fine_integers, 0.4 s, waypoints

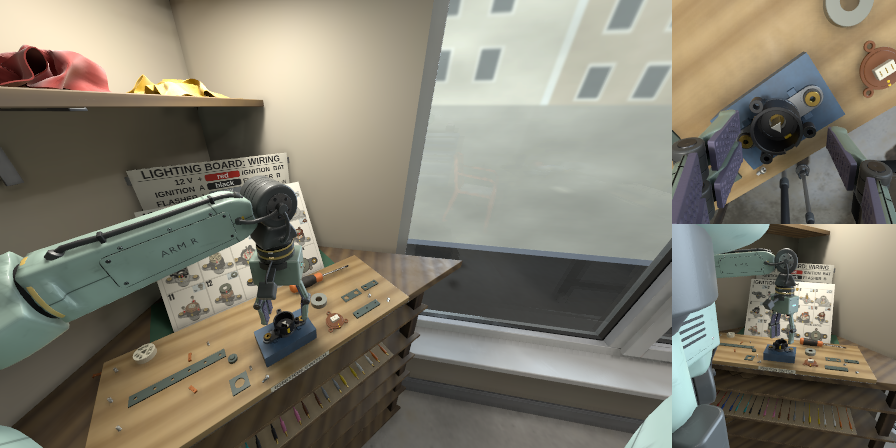R 573 -111 107, 0 0 -100, -49 -87 0, 66. Base. Camera 236 -44 484, 77 -43 -47, -48 -87 0
57289,-11114,10748,30369,-7946,33,6623,0,0,0

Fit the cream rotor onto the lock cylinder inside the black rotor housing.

62930,3567,11337,30415,-7847,31,5024,-11,8,0
